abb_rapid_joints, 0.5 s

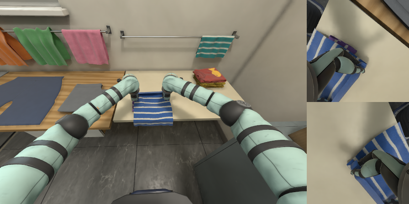R joints 81 32 -63 62 81 -80 -116, 717 -113 788, 86 11 -50, -49 -7 -87, 0, tips 14 33 105, 18 42 106, 3 37 105. L joints 76 22 -45 58 69 -89 -119, 718 82 788, 86 -12 -50, 49 -7 87, 0, tips 13 -33 106, 17 -42 105, 2 -40 106. Torso joints 161. Base. Head -3 34. Camera 205 -5 1272, 67 -4 -74, -5 -100 1
T_ROB_R: MoveAbsJ [81.4,32.0,-63.4,62.3,81.2,-79.7,-116.4], vmax, fine, tool0;
T_ROB_R: g_MoveTo 0.0;
T_ROB_R: Set_thumb [14.1,33.2,105.1];
T_ROB_R: Set_index [17.9,42.4,105.5];
T_ROB_R: Set_middle [2.6,36.7,104.6];
T_ROB_L: MoveAbsJ [75.7,22.0,-45.5,58.1,69.3,-89.3,-118.8], vmax, fine, tool0;
T_ROB_L: g_MoveTo 0.0;
T_ROB_L: Set_thumb [13.3,-33.2,106.0];
T_ROB_L: Set_index [17.1,-41.7,105.3];
T_ROB_L: Set_middle [1.7,-40.1,105.7];
Set_torso [161.5];
Set_base [0.0,0.0,0.0];
Set_head [-2.9,34.4];

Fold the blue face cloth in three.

T_ROB_R: MoveAbsJ [82.5,29.0,-62.9,56.0,81.4,-78.1,-120.7], vmax, fine, tool0;
T_ROB_R: g_MoveTo 0.6;
T_ROB_R: Set_thumb [15.4,54.9,95.9];
T_ROB_R: Set_index [15.8,27.4,98.2];
T_ROB_R: Set_middle [4.2,31.3,102.0];
T_ROB_L: MoveAbsJ [77.4,20.8,-45.0,52.3,69.7,-86.8,-123.7], vmax, fine, tool0;
T_ROB_L: Set_thumb [15.4,-58.4,95.7];
T_ROB_L: Set_index [16.2,-28.3,99.2];
T_ROB_L: Set_middle [4.4,-31.6,101.1];
Set_base [-0.2,0.0,0.0];
